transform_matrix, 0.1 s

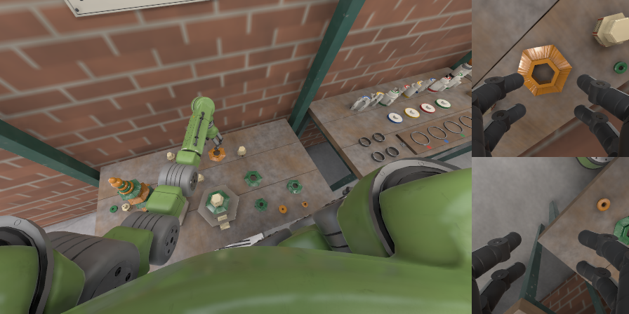R 168 -503 193, 0 0 -100, 58 81 0, 57, tips 18 -37 146, 18 36 147, -18 36 146, -18 -36 147. L 588 50 128, -1 0 -100, 55 84 0, 53, tips 19 34 147, 18 -35 147, -18 -35 147, -18 35 147. Base. Camera 97 -10 832, 48 -7 -87, -15 -99 0
right matrix: -0.812 0.584 0.000 0.168 0.584 0.812 0.001 -0.503 0.000 0.001 -1.000 0.193; gripper: 0.057; thumb: 0.018 -0.037 0.146; index: 0.018 0.036 0.147; middle: -0.018 0.036 0.146; ring: -0.018 -0.036 0.147
left matrix: -0.835 0.550 -0.011 0.588 0.550 0.835 0.002 0.050 0.011 -0.004 -1.000 0.128; gripper: 0.053; thumb: 0.019 0.034 0.147; index: 0.018 -0.035 0.147; middle: -0.018 -0.035 0.147; ring: -0.018 0.035 0.147
base: 0.000 0.000 0.000

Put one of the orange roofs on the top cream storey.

right matrix: -0.812 0.584 0.001 0.167 0.584 0.812 0.001 -0.503 0.000 0.001 -1.000 0.193; middle: -0.018 0.037 0.147; ring: -0.018 -0.037 0.147
left matrix: -0.907 0.421 -0.004 0.589 0.421 0.907 -0.003 0.038 0.002 -0.005 -1.000 0.095; middle: -0.018 -0.034 0.147
